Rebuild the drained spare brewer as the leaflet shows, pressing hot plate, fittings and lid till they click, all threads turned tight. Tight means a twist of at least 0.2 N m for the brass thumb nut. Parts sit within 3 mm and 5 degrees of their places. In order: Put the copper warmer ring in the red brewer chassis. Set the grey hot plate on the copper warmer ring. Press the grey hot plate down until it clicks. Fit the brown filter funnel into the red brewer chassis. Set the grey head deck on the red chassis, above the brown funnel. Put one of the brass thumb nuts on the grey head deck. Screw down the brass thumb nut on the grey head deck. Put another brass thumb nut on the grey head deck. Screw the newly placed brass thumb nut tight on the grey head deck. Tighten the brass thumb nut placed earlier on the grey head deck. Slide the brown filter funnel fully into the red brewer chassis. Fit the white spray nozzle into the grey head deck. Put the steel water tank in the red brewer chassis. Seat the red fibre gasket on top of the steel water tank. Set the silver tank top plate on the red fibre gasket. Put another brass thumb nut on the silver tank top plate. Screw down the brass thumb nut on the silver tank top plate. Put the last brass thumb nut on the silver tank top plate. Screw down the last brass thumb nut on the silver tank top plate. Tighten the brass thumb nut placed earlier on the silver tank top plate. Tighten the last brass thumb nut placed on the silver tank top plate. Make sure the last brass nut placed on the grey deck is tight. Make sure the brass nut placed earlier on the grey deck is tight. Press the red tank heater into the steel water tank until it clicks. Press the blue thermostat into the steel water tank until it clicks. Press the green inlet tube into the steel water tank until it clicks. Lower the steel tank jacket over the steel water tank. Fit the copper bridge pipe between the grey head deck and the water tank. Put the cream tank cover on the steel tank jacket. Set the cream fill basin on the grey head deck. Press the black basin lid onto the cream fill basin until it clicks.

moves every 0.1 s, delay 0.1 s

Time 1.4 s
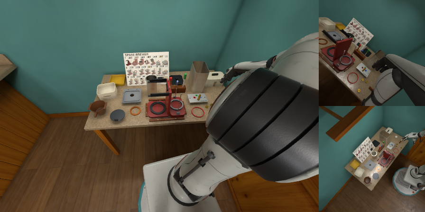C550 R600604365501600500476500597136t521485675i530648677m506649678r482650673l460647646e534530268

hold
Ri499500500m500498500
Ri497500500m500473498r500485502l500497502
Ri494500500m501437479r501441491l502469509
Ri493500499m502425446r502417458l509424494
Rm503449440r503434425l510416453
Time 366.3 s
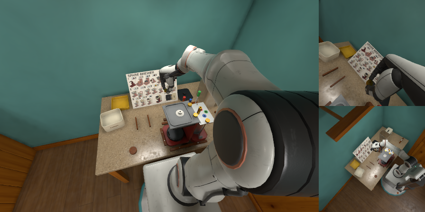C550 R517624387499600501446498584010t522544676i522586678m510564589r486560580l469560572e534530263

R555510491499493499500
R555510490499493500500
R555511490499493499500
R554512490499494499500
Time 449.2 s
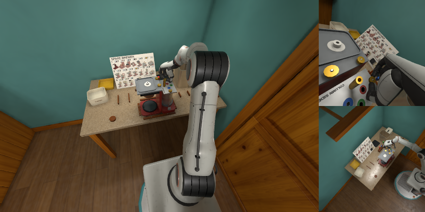C550 R516649441500600500436500577006t522548654i526587656m509564589r486560580l469559572e537549323

R501499499500505500500
R501498499500505500500t505513494r500501499
R501499499500508500500
R501499498500511500500
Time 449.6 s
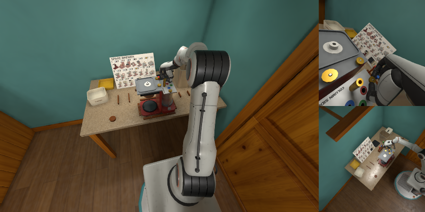C550 R516649441500600500442500581006t522548654i526587656m509564589r486560579l469559572e537548321

R501498498500510499500
R501499499501507499500
R501498499501505500500
R501498499500504500500
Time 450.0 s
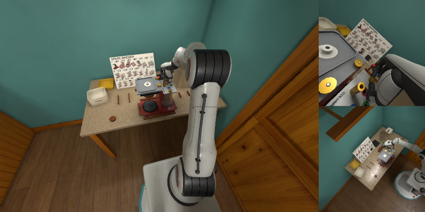C550 R516649441500600501453500588006t522548654i526587656m509564589r486561579l469559572e535546319

R502499499500505500500
R502499499500506500500t506513494
R500499499500498500500
hold
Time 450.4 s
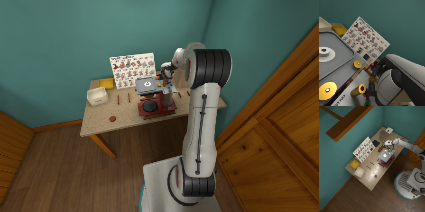C550 R516649441500600501459499591006t523548654i526587656m509564589r486561579l469559572e535545318

hold
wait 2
Rt505516493i502485493r499501500
Rt506522490i503480490
Rt506522489i503479489
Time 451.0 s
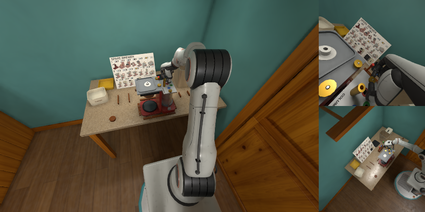C550 R516649441500600501455500589006t524548654i526587656m509564589r486561579l469559572e535546318

Rt507523489
hold
hold
Rt506523489
hold
R501498498
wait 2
R501498499500501500500
R501498499500504500500
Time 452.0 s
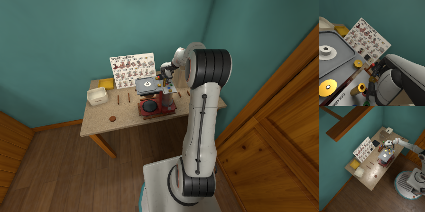C550 R516649441500600501455500589006t523549654i525587656m509564589r485561579l469559572e535546318

R501498498500506500500
R501498498500507500500
R501498499500507500500
R501498499501508500500
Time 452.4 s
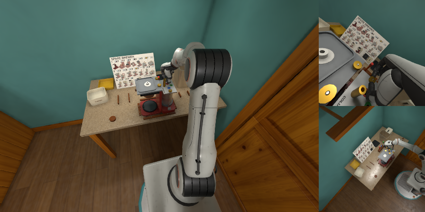C550 R516649441500600500462500592006t523549654i525587656m509564589r485561579l469559572e535545317

R501498498501507500500
hold
R501498499500502499500
hold
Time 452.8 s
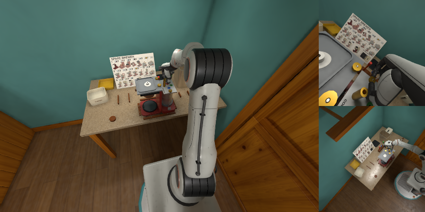C550 R516649441500600501468499595005t523549654i525587656m509564589r485561579l469559572e534544316

hold
Rt506517492i503483493
Rt502506498i501494498
Rt500499500i500500499
Rt500499500i500501500
Rt500498499i500501499
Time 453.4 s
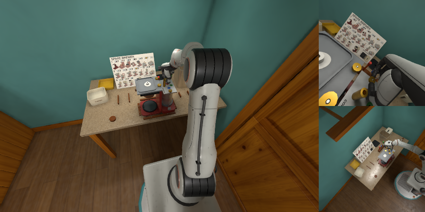C550 R516649441501600501469499595008t523547654i525589656m509564589r485561579l469559572e534544316

Ri500501499
Rt500494501i499505500m500499502r500499502l500499502
Rt501493501i499506500m500499508
Rm500497510r500497508l501497507
Rt501497500i500501500m500499510r500498505l501499504
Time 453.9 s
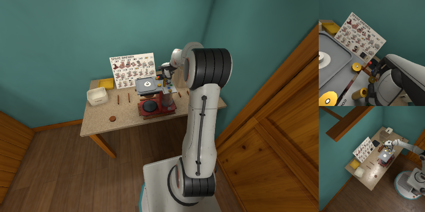C550 R516649441501600501469499595016t523541655i524594656m509563593r486560581l468559574e534544316

Rm499500507r501496506l501498507
Rt500499500m499501505r500498505l501499506
R500499499500499500500l501498504
R500498499500495500500r500500503l501500502
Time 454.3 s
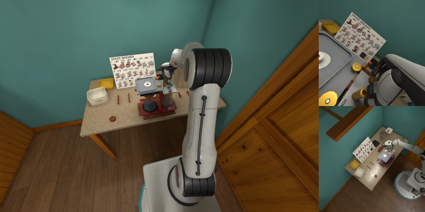C550 R516649441501600501469499595019t524538655i524596656m509562604r486556589l469556582e534544316

R500498499500491501500m500500501r500501502
R500499499500487501500r500501502
R501499500500484500500
R500498500500483500500
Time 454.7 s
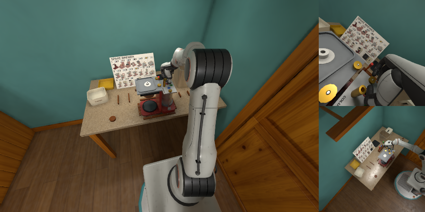C550 R516649441500600501458500591020t524538655i524596656m508561605r486556593l470556584e535545317

R500499500500483501500
R500499500500483501500
R501499500500482501500
R500499499500483501500
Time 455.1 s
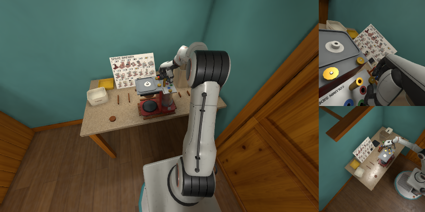C550 R516649441501600501436500576020t524538655i524596656m508561605r486557593l470556584e537548322

R500500499499483501500
R500499500499483500500
R500499500500483500500
R500500499500487501500
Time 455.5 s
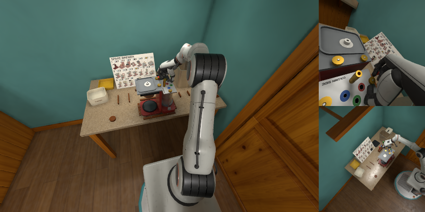C550 R516648441501600501418500557020t524538655i524596656m508561605r486557593l470556584e539554328

R500501499499492501500
R500500499499496500500
hold
hold
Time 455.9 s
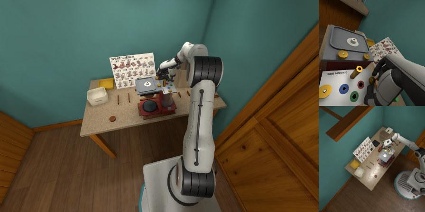C550 R516649441500600501410500544020t524538655i524596656m508561605r486557593l470556584e540557332

Rt500503500i500498500
Rt500505500i500495500
hold
Ri500495500
Ri501495500
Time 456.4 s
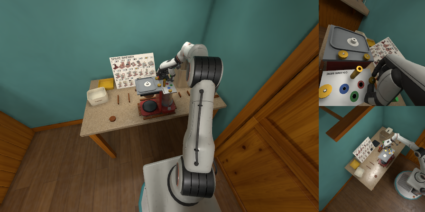C550 R516649441500600500410500544014t524542655i524592656m509561605r486557593l470556584e540557332

Rt501501500i501495500
Rt500503500i500495500
Rt500503500i499500500
R501499499t500504500i500501499
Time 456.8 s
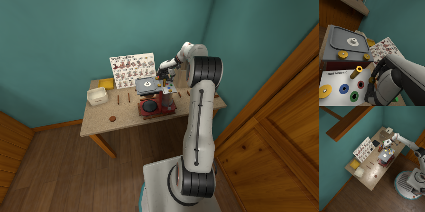C550 R516649441500600500410500544010t524544655i525588657m509561605r486557593l470556584e540557332

Rt501501499i501496498
Rt501506497i502489496m500500497r500501497l500500497
Rt501511495i502484494m500500495r500500496l501500496
Rt501513494i502485493m500500495r500500496l501501496
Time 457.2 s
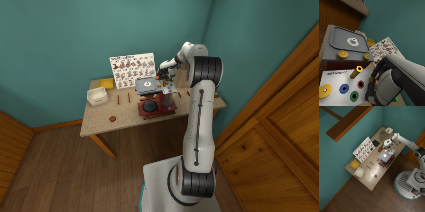C550 R516649441500600500410500544008t525546655i525588657m509562605r486557593l470556584e540557332

Ri503485493m500500495r500500496l501501496
Rt502513494m500500496r500500496
Rm500500496r500501496l500501497
Rm500500496r500501496l500501497
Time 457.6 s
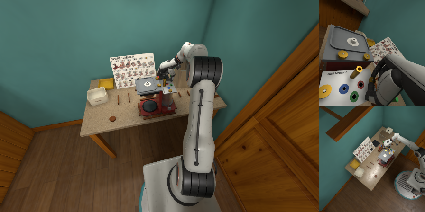C550 R516649441501600500410500544006t524547654i526586656m509562597r486557587l470557578e540558332

Rm500500496r500501496l500501497
R501498499500503500500m500500496r499501496l500501497
R501498499500506500500m500501497r499501497
R501498499500507500500m500502497r499502498l500501498
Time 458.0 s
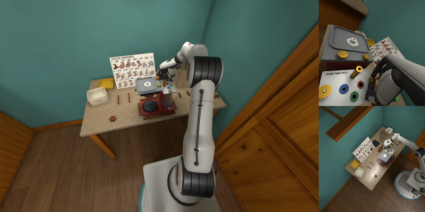C550 R516649441500600500411500546006t524547654i526586656m509562592r486558582l469558574e540557332

R501498499501506500500
R501498499501504500500
Rr500502499
hold
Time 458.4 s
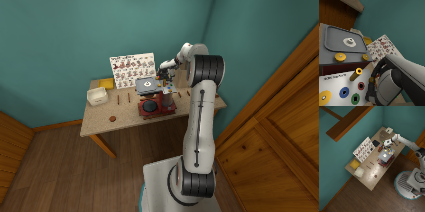C550 R516649441500600501415500552007t523546654i526586656m509564589r486560580l469559572e539555330

hold
Rt504520491i503479489
Rt505522490i504477488
hold
Rt505522489
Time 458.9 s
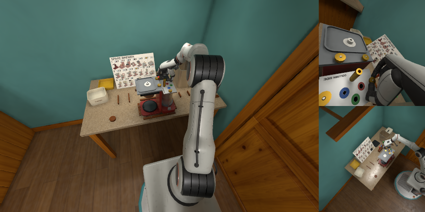C550 R515649441500600501415500552007t523547654i525586656m509564589r486561579l469559572e539555329

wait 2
R502498499500503500500
R502498499500506500500
R502498499500508500500
R502498499500508500500
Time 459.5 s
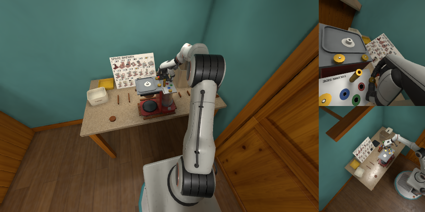C550 R516649441500600501418500557007t523547654i526586656m509564589r486561579l469559572e539554329

R502498499500508500500
R502498499500509500500
R502498499500509500500
R502498499501509500500
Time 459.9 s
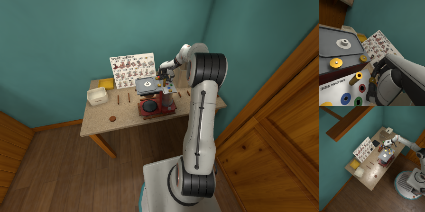C550 R516649441500600500425500566007t522547654i526586656m509564589r486561579l469559572e539552326

R502498499501509499500t508522489
R502498499500509499500
R503498499500509500500
R503498499500509500500
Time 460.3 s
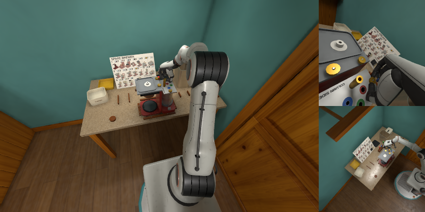C550 R516649441500600500433500574007t522547654i526586656m509564589r486561579l469559572e538550323

R503499499500508500500
R502499499500509500500
R502498499501508500500
R501499499500497500500
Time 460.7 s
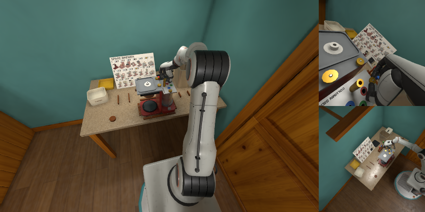C550 R516649441500600500442500581007t523547654i526586656m509564589r486561579l469559572e537548321

hold
hold
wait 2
Rt504514494i502486493
Rt501502499i501497499
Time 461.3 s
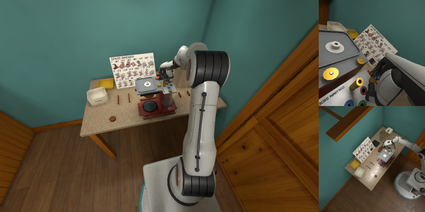C550 R515649441500600500438500578007t523546654i526586656m509564589r486561579l469559572e537548322

Rt500499500i500501500
Rt500499500i500501500
Rt500499500i499501500
Rt501498500i500501500
Rt501492502i499508500m500499505r500498503l501498503
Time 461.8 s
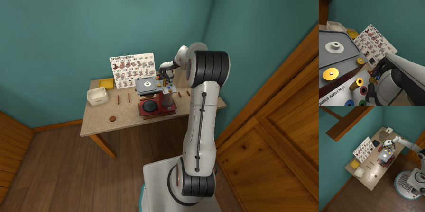C550 R516649441500600500438500579011t523544654i525589657m509564589r486561579l469559572e537548322

Rt500492500i498509499m500499508r500498505l500498505
Rt500496500m500500508r500496507l501496506
Ri499501500m500500509r500498508l501498507
R500498499m500499507r500499506l501500505
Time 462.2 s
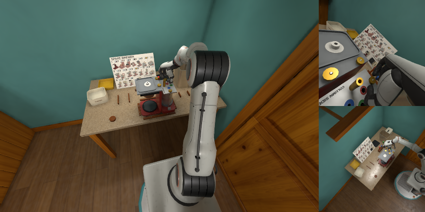C550 R516649441500600500438500579022t523537654i524598656m509563598r486557586l469555578e537548322

R500495499m500499505r500501505l500501504
R500490499i500499500m500500503r500500503l501500503
R500484499r500500503
R500483499
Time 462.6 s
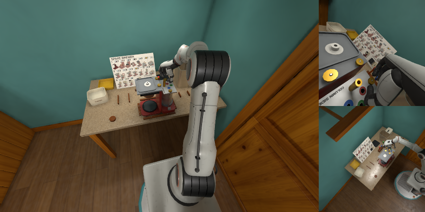C550 R516646441500600500438500579021t523537655i524596657m509562605r486557593l470555584e537548321

R500486499
R500492499
R500496499
R500498499
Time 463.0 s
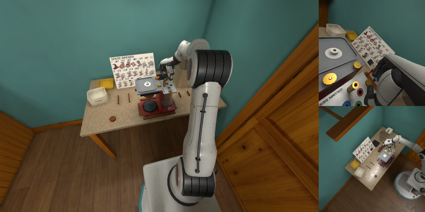C550 R516642441500600500438500579021t523537655i524596656m509562605r486557594l470555584e537547320

hold
hold
R499494498
R496487496
R491477494
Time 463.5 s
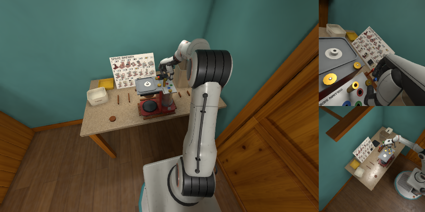C550 R515641441500600500438500579021t523537655i524596656m509562605r486557594l470555584e537547319

R487472490
R480474485
R474480482
R473492481
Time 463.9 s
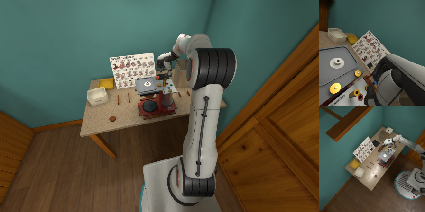C550 R510631437500600500439499579021t523537655i524596656m509562605r486557594l470555584e535543314

R478502484500501500500
R485508489
R492507494
hold
